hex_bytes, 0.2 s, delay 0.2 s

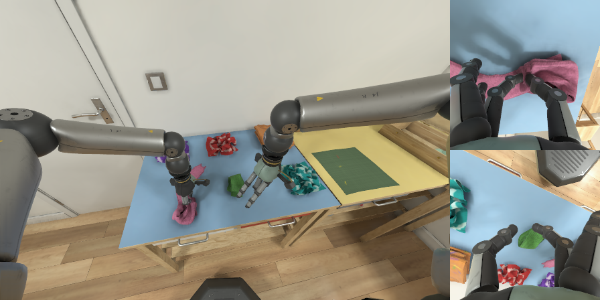R 144 490 317, 0 100 0, -79 0 -61, 24, tips 0 -22 145, 23 102 129, 0 20 147, -23 102 129. L -154 602 330, 0 100 0, -7 0 -100, 0, tips 0 9 146, 23 -78 145, 0 -8 148, -23 -77 145. Base. Camera 1415, 0 69 73, 100 0 0

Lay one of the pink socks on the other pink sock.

800800800800800800CE480080080080080080080080080080080080080081375B800801817FFF800800800800800800800800800800800800800800800
